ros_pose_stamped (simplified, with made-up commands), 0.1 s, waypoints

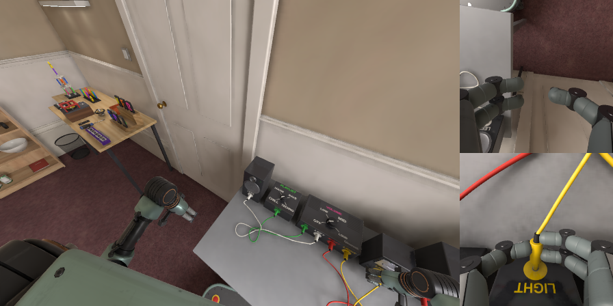R 356 -517 33, 15 -4 -99, 24 97 0, 6, tips 0 -13 129, 12 10 130, -12 11 130. L 357 279 177, 16 -4 -99, 26 97 0, 27, tips 0 22 130, 12 -22 131, -12 -22 130. Base. Camera 130 21 815, 69 19 -70, 26 -96 0
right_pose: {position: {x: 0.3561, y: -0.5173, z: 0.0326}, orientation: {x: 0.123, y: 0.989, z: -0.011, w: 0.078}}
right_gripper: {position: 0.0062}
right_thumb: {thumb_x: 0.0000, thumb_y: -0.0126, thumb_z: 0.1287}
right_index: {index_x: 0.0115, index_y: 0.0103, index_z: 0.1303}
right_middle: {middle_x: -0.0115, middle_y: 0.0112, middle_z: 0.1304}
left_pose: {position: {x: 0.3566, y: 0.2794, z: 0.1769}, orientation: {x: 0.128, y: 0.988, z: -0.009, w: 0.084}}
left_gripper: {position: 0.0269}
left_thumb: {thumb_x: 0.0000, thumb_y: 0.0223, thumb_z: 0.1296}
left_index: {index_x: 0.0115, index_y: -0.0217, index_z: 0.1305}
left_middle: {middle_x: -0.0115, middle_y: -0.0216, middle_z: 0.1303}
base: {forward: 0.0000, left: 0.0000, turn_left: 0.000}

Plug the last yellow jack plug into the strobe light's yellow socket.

right_pose: {position: {x: 0.3649, y: -0.5198, z: 0.0339}, orientation: {x: 0.126, y: 0.988, z: -0.012, w: 0.085}}
right_gripper: {position: 0.0000}
right_thumb: {thumb_x: 0.0000, thumb_y: 0.0049, thumb_z: 0.1166}
right_index: {index_x: 0.0115, index_y: -0.0045, index_z: 0.1210}
right_middle: {middle_x: -0.0115, middle_y: -0.0049, middle_z: 0.1204}
left_pose: {position: {x: 0.3571, y: 0.2798, z: 0.1766}, orientation: {x: 0.128, y: 0.988, z: -0.011, w: 0.086}}
left_gripper: {position: 0.0274}
left_thumb: {thumb_x: 0.0000, thumb_y: 0.0231, thumb_z: 0.1298}
left_index: {index_x: 0.0115, index_y: -0.0217, index_z: 0.1307}
left_middle: {middle_x: -0.0115, middle_y: -0.0214, middle_z: 0.1303}
base: {forward: 0.0000, left: -0.0001, turn_left: 0.000}
